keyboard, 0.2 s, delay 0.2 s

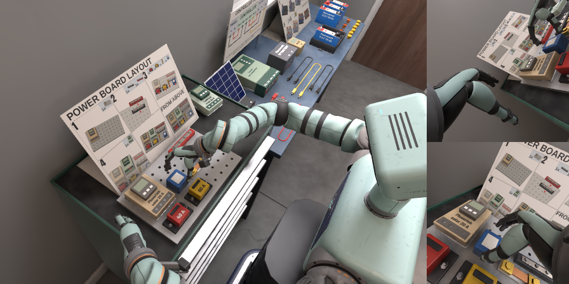R -35 748 466, -17 92 -35, -85 5 53, 61, tips 13 2 105, 18 76 105, 4 76 105. L -135 693 249, -30 91 30, 46 41 -79, 77, tips 13 6 105, 18 -84 106, 3 -84 106. Base. Camera 830, 8 78 62, 100 -10 0

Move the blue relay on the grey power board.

R> f12 x21 thumb 0 11 0 index 0 -10 0 middle 0 -9 0 L> x1
